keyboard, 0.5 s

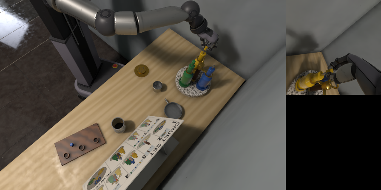R 279 642 526, 8 100 -1, 94 -8 -32, 5, tips 13 30 104, 20 48 105, 5 48 105, -8 36 46. Base. Camera 873, 0 91 42, 100 0 0

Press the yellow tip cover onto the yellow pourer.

> f5 x5
